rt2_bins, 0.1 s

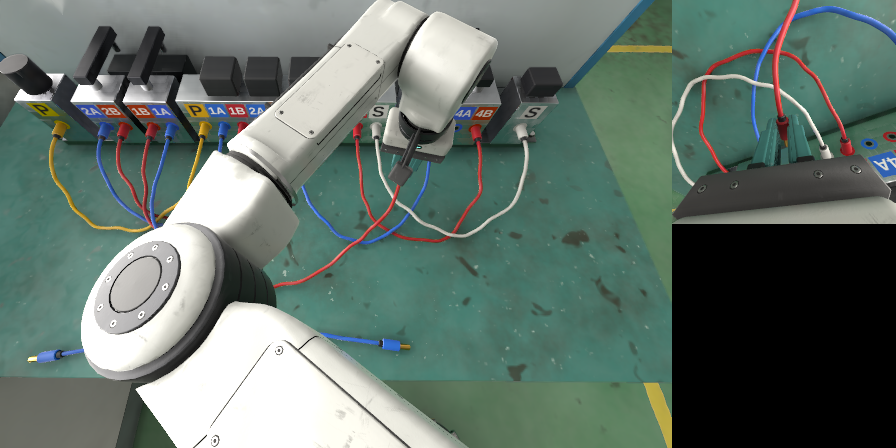R 796 72 110, 12 -2 -99, 24 97 1, 15. Base. Head 0 67. Camera 500 195 542, 39 0 -92, 0 -100 0

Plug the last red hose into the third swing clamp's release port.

0 142 122 126 127 128 141 254 128 128 128 128 128
